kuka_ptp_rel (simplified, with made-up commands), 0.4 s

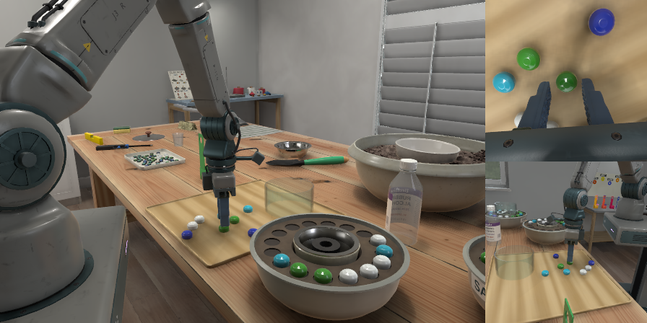R joints -44 42 3 114 -4 24 54, 377 334 39, 0 0 -100, -6 -100 0, 34. Torso joints 436. Camera 235 -447 398, 23 94 -27, 97 -25 -2

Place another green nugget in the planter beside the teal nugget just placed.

PTP_REL {A1 -0.18, A2 1.87, A3 -0.21, A4 -0.26, A5 -0.05, A6 -1.63, A7 0.07}
